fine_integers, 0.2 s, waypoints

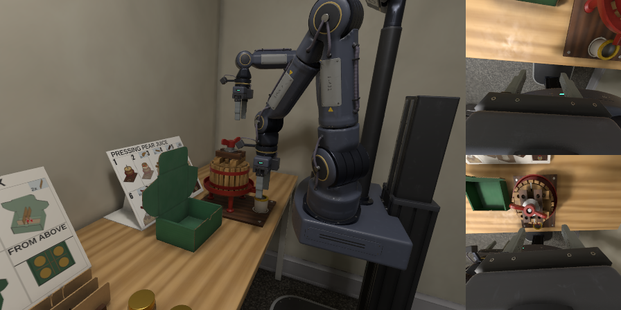R 451 -100 393, 0 0 -100, 5 -100 0, 75. L 273 139 183, 0 0 -100, -1 -100 0, 70. Base. Camera 100 876 482, 35 -91 -24, -93 -37 6
45144,-10007,39262,-31371,-805,23,7472,27285,13865,18276,31389,-118,44,7031,0,0,0

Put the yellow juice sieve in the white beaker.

45136,-9999,39268,-31364,-804,28,7472,27332,13815,18203,31390,-117,43,7031,-7,15,1
